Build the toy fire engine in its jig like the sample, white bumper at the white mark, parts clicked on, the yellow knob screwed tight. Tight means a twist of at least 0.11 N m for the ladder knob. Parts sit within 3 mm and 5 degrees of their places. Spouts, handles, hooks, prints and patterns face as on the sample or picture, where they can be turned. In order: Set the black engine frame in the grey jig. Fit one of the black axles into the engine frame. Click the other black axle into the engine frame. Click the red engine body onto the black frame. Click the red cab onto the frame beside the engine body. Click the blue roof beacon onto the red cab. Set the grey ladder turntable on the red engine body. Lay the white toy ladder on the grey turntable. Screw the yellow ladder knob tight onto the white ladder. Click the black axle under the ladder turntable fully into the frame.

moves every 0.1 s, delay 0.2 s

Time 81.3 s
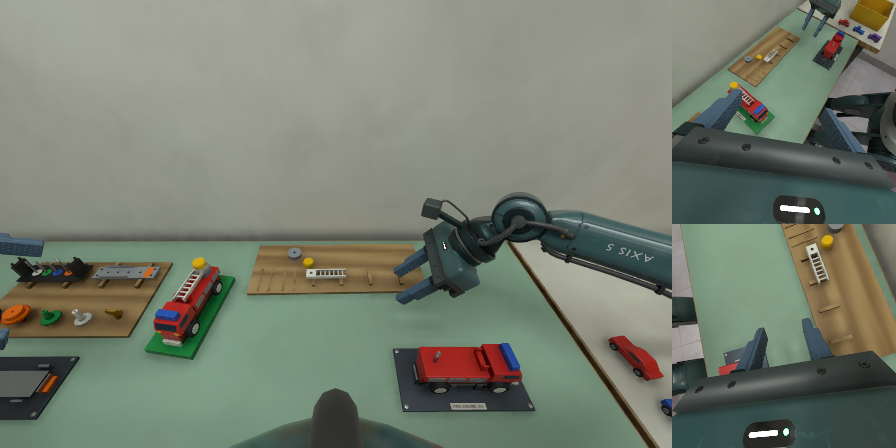C540 R529599330437578506510500600049e621554284 L426558294573557538542505410110e383574216 E500540

R454509536500504500500
R455509536501504500500
R456510536501504500500
R456511536501504500500
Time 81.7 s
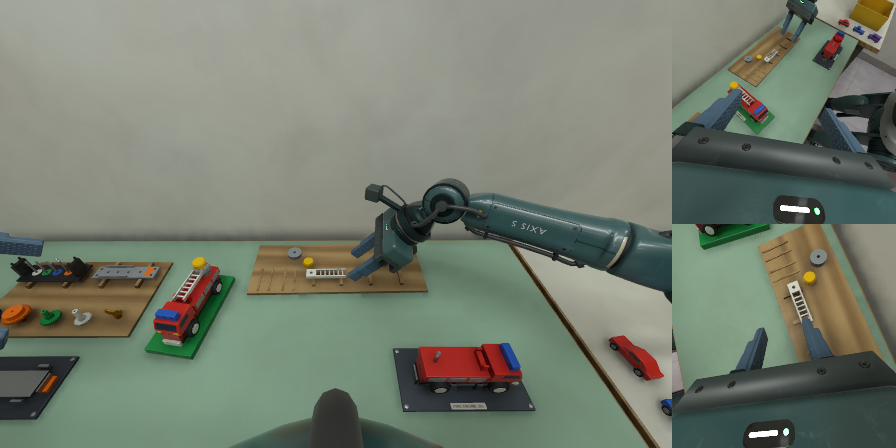C540 R510602345438578508514501599049e603557299 L426558294573557538542505410110e383574216 E500540

R456511536501503500500
R457512534500503500500
R462512530500503500500
R469511525501503500500
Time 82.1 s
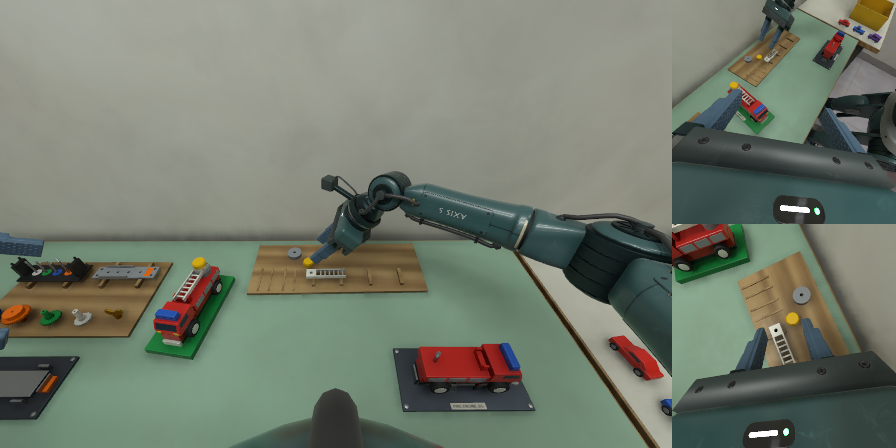C540 R491606359438578512519500598049e580559307 L426558294573557538542505410110e383574216 E500540

R479509518501502500500
R488507511
R496504506500501500500
hold
